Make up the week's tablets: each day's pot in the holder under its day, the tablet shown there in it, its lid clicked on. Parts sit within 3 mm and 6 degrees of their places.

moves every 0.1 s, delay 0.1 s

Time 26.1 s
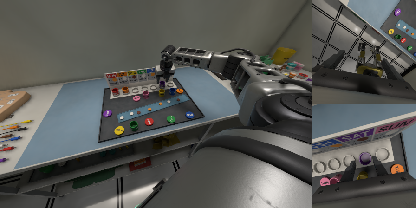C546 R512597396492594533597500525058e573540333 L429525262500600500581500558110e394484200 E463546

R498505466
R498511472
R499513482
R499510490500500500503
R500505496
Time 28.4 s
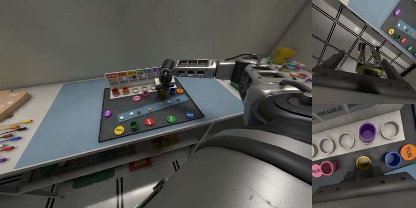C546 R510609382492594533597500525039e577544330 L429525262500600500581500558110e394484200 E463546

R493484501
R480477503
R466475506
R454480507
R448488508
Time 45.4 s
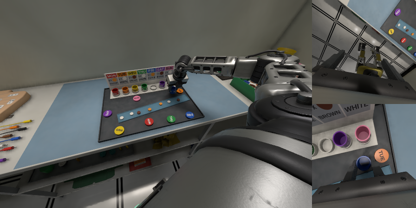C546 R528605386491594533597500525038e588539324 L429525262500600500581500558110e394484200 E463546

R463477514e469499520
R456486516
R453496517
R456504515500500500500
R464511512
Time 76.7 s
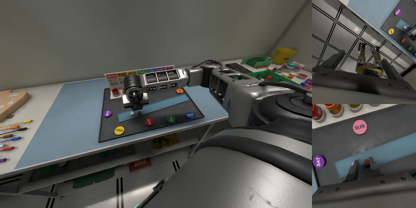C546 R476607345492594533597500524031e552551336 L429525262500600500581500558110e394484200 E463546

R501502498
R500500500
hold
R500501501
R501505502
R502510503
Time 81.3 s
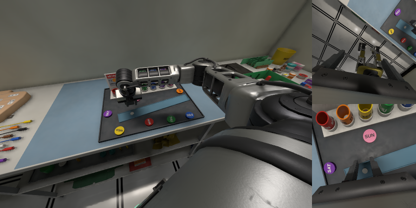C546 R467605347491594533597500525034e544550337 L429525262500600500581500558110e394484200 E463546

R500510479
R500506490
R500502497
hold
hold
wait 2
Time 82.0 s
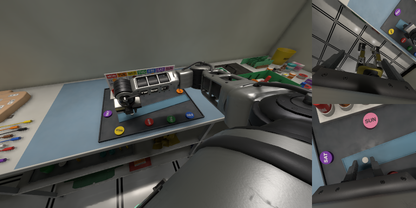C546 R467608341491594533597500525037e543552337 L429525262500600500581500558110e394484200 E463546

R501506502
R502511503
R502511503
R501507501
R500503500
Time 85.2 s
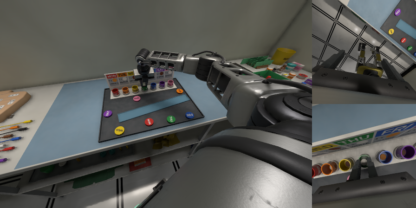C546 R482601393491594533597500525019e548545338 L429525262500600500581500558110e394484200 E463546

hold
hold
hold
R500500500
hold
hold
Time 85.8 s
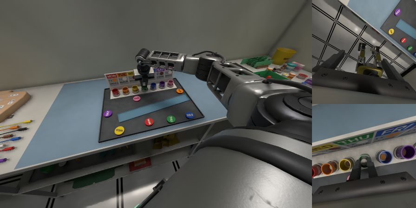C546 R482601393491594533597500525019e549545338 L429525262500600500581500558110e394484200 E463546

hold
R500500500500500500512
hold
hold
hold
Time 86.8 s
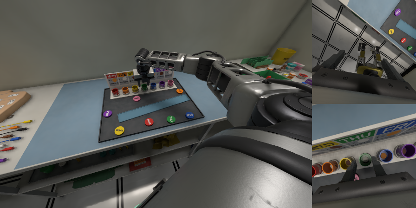C546 R481601391491594533597500525052e549544338 L429525262500600500581500558110e394484200 E463546

R479513462
R480517464
R486516473
R492513484
R497509493
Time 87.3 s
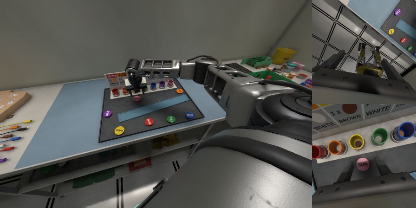C546 R471607374491594533597500525062e545549338 L429525262500600500581500558110e394484200 E463546

R499504498
hold
hold
R499505500
R499511500
R500512500
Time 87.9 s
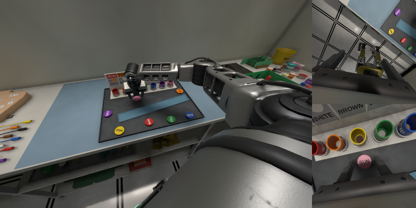C546 R470610373491594533597500525062e544550337 L429525262500600500581500558110e394484200 E463546

R500508500
hold
hold
R500500500500500500478
hold
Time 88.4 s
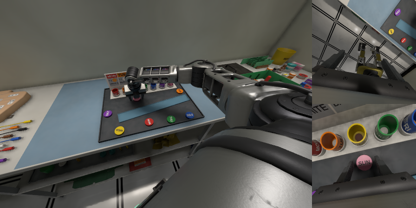C546 R470613373491594533597500525062e544551337 L429525262500600500581500558110e394484200 E463546

hold
hold
R500498501
R502492501500500500495
R506485504
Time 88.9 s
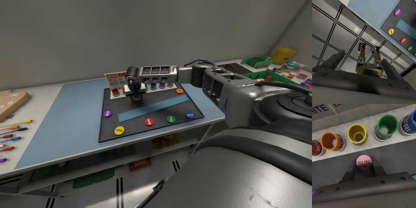C546 R471612373491594533597500525045e545550337 L429525262500600500581500558110e394484200 E463546

R517477510
R529473517
R537474522
R541479524
R543483525
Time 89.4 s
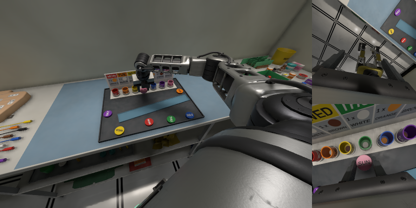C546 R484600381491594533597500525045e554545337 L429525262500600500581500558110e394484200 E463546

R545486526
R545488527
R545489527
R545492526
R545493526501501500500
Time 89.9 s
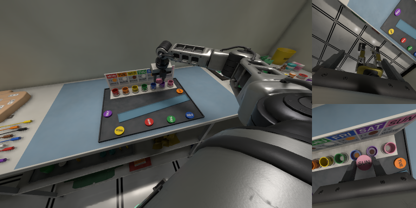C546 R508593394491594533597500525045e570540334 L429525262500600500581500558110e394484200 E463546

R540496524
R533499520
R523502513
R514503508
R506502503
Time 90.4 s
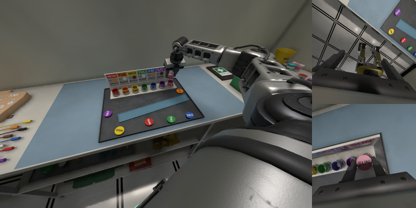C546 R526592404491594533597500524045e577538331 L429525262500600500581500558110e394484200 E463546

hold
hold
R500516500
R500530501
R500527501
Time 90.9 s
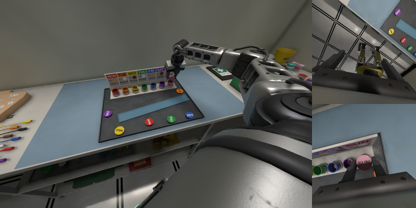C546 R527597405492594533597500524045e577539331 L429525262500600500581500558110e394484200 E463546

R500514500500499500510
R500506499500500500508
R500502500500500500500
hold
R500498501
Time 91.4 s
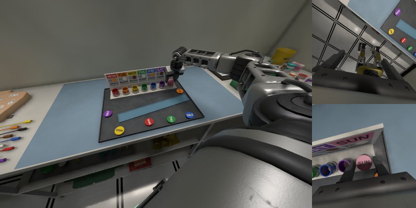C546 R527603405492594533597500525053e576542331 L429525262500600500581500558110e394484200 E463546

R499492502
R499487504
R499490503
hold
hold
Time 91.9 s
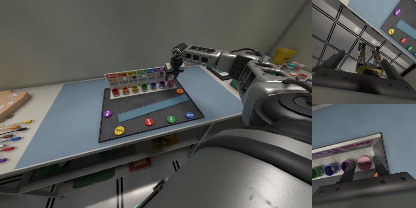C546 R527599406492594533597500525053e576541331 L429525262500600500581500558110e394484200 E463546

R500500500500500500469
hold
hold
hold
R500501500
R500506500
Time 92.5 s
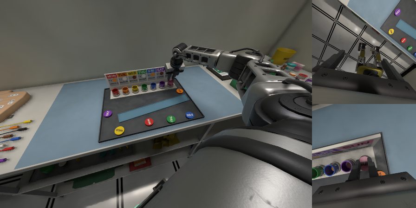C546 R526599406492594533597500525022e576541331 L429525262500600500581500558110e394484200 E463546

R500512500
R500517500
R500524500
R500525500
R500524499
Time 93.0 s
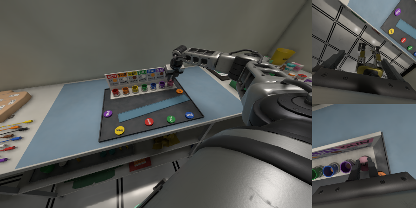C546 R526601408491593535597500524022e575542333 L429525262500600500581500558110e394484201 E463546

hold
hold
R500510499
R500498499497500499500
R502492499498502500500
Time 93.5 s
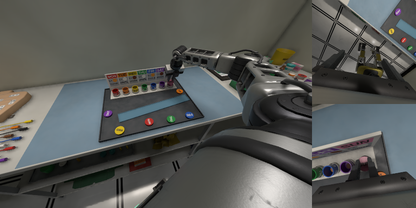C546 R526600406492594534597500525022e575541332 L429525262500600500581500558110e394484200 E463546

R503489497500505500500
R507490493500509500500
R510495491500514500507
R512498489500517500500
R512501488500517500509
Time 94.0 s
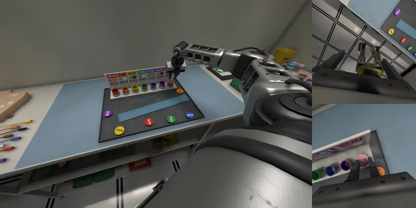C546 R530597403497594534600500508029e579539330 L429525262500600500581500558110e394484200 E463546

R512503488500517500500
R512505488500517500510
R513506488499518500500
R512507488499518500500
R512509488500517500500
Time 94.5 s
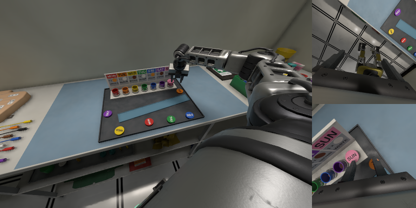C546 R536599396508594533597500475048e583539327 L429525262500600500581500558110e394484200 E463546

R512512488500516500500
R511515489500515500500
R508515492500512500503
R505514495500508500500
R502512497500504500500
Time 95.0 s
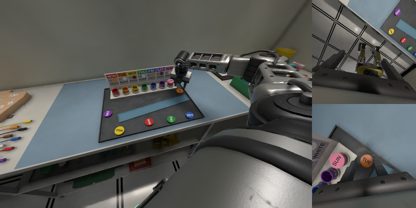C546 R541605391516594530588500452051e584540326 L429525262500600500581500558110e394484200 E463546

R501507499
hold
R500500500
hold
R500501500
R500507500
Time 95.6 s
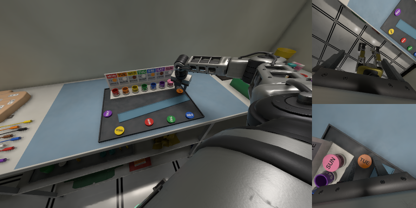C546 R542608390517594530586500449051e584541326 L429525262500600500581500558110e394484200 E463546

R501513500
R501512500
R500509500
hold
hold
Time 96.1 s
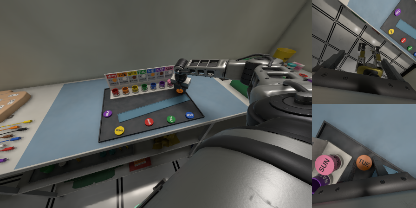C546 R542613390517594530586500449051e583543326 L429525262500600500581500558110e394484200 E463546

hold
R500500500500500500489
hold
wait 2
R498496500
R496489500500499500500
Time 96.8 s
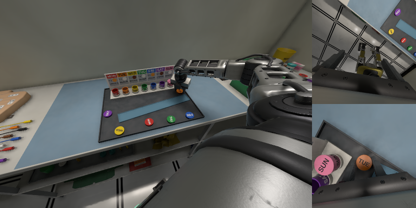C546 R542613390517594530586500449044e583543326 L429525262500600500581500558110e394484200 E463546

R485482499500496500500
R471477498500493500500e490495507
R458477498500490500500e481496512
R452480497500488500500
R449484497500487500500
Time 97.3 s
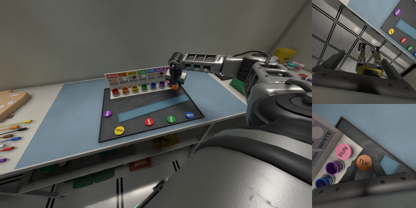C546 R531604390514594531591500458044e579541329 L429525262500600500581500558110e394484200 E463546

R448486497500487500500
R447488497500487500500
R446490497500487500500
R446491497500486500500
R447492496500486500500
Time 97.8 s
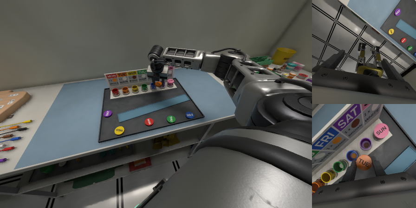C546 R502596389507594533598500481044e562542336 L429525262500600500581500558110e394484200 E463546

R447493496500487500500
R446494496500487501500
R446495496500486501500
R446496497501486500500
R450497497501488500500
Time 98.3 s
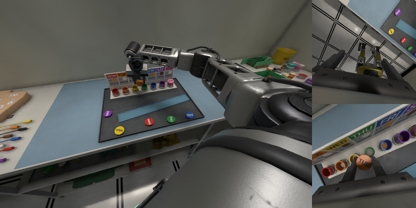C546 R470592387497594534600500509044e535541339 L429525262500600500581500558110e394484200 E463546

R456499496500489500500
R467500497500492501500
R479502499500495501500
R489503500500497500500
hold
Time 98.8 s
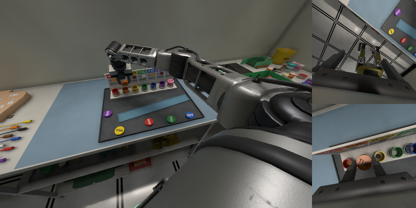C546 R452592386492594533597500524044e521541336 L429525262500600500581500558110e394484200 E463546

hold
hold
hold
R501515499
R501529499
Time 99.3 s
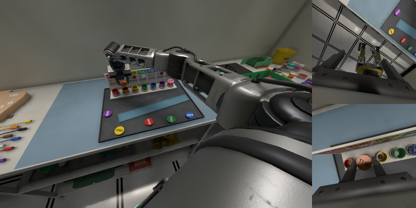C546 R452593386492594533597500525044e521542336 L429525262500600500581500558110e394484200 E463546

R501527500
R501514500500500500510
R500505499500500500509
hold
hold
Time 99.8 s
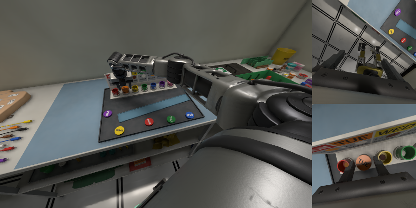C546 R452603385492594533597500525053e521545335 L429525262500600500581500558110e394484200 E463546

R500499501
R499493503
R499487505
R499490503
hold
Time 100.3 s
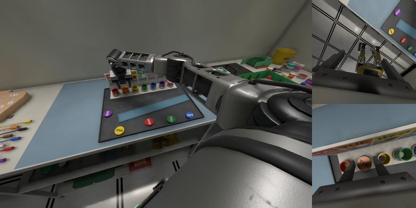C546 R452599387492594533597500525053e520544335 L429525262500600500581500558110e394484200 E463546

hold
R500500500501500500469
hold
R500500500500500500500
hold
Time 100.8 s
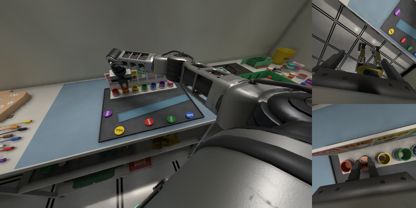C546 R452599387492594533597500525022e520543335 L429525262500600500581500558110e394484200 E463546

R500501500
R500506500
R500512500
R500517500
R500524500
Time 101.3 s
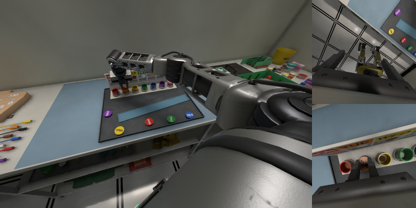C546 R451600387491594534597500525022e519544336 L429525262500600500581500558110e394484201 E463546

R501525500
hold
hold
hold
R501510500
R500498499
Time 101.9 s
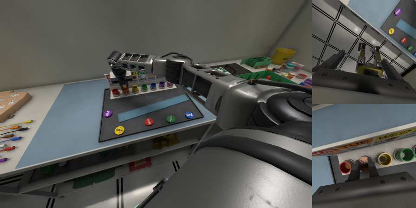C546 R451601388491593535597500525022e519544336 L429525262500600500581500558110e394484201 E463546

R499493496499503500500
R497490491500506501500
R494492483500511501500
R491498477500516500504
R490502474500519500500
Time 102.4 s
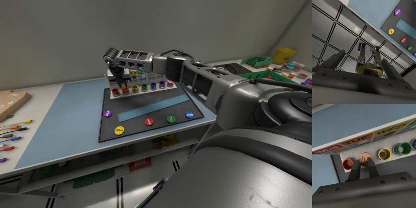C546 R450597382495594534599500513022e518543335 L429525262500600500581500558110e394484200 E463546

R490503472500519500508
R490504472499519500500
R489505471499519500509
R490506472500519500500
R490507472500519500508
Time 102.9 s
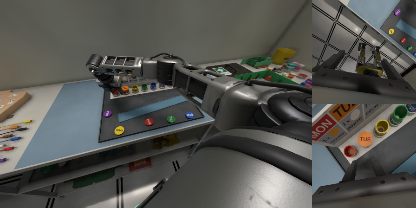C546 R444599368506594533598500481043e511544331 L429525262500600500581500558110e394484200 E463546

R490507472500520500500
R489508471500520500500
R489509471500519500500
R490509472500518500500
R491509475500517500500
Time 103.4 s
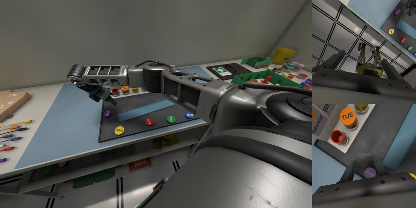C546 R438604351519594529583500444051e498547322 L429525262500600500581500558110e394484200 E463546

R492509478500515500500
R494508484499510500500
R496507490499506500500
hold
hold
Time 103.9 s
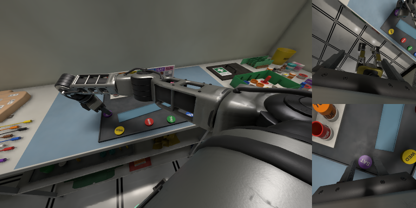C546 R435608342525594523570500428051e492549317 L429525262500600500581500558110e394484200 E463546

hold
hold
R500507500
R501514500
R501514500
R501509500
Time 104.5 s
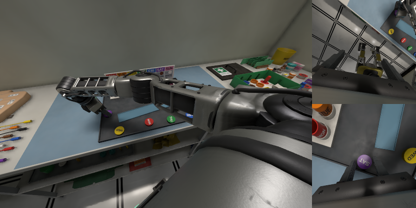C546 R435611343524594524570500428051e492550316 L429525262500600500581500558110e394484200 E463546

hold
hold
R499500500501500500488
hold
R500500500500500500500
